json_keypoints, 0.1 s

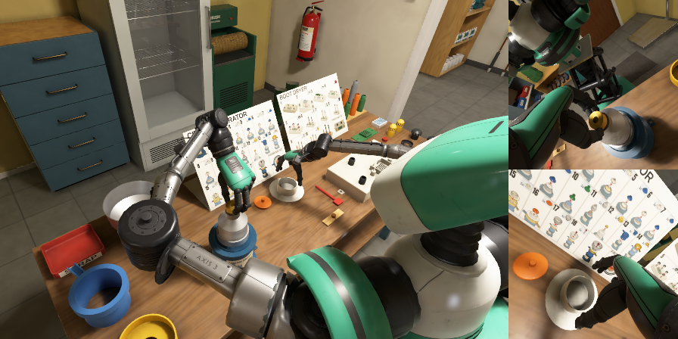R 696 -95 812, 0 0 -100, 94 34 0, 96, tips 15 -9 124, 24 102 125, 7 102 125, -10 40 66, -22 39 59. L 453 217 995, 0 0 -100, 94 34 -1, 27, tips 15 -24 124, 23 -67 125, 6 -65 125, -10 -43 56, -22 -42 51. Camera -80 401 1586, 70 -31 -64, -36 -93 6
{"right": {"points": [696.7, -95.1, 932.2, 641.8, -114.5, 812.3, 750.8, -74.9, 812.0], "thumb": [14.7, -9.1, 123.6], "index": [23.9, 102.3, 124.9], "middle": [6.5, 102.4, 125.2], "ring": [-9.7, 40.5, 65.7], "little": [-21.8, 39.4, 59.1]}, "left": {"points": [453.5, 217.6, 1114.7, 475.1, 225.1, 994.6, 430.8, 208.9, 994.9], "thumb": [14.8, -24.0, 124.2], "index": [23.5, -66.9, 125.5], "middle": [6.5, -65.4, 125.1], "ring": [-10.3, -42.7, 55.5], "little": [-22.0, -41.5, 50.9]}}

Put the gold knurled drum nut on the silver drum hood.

{"right": {"points": [697.0, -94.6, 932.0, 642.3, -114.0, 812.2, 750.8, -74.6, 811.9], "thumb": [14.8, -9.1, 123.6], "middle": [6.4, 102.9, 124.7], "ring": [-9.8, 40.5, 65.8], "little": [-20.9, 39.5, 58.4]}, "left": {"points": [452.2, 218.6, 1113.5, 474.0, 229.5, 993.5, 431.3, 206.2, 993.5], "thumb": [14.7, -23.0, 124.2], "index": [23.5, -67.9, 125.6], "middle": [6.5, -66.9, 125.2], "ring": [-10.7, -42.2, 56.0], "little": [-21.4, -40.7, 51.8]}}
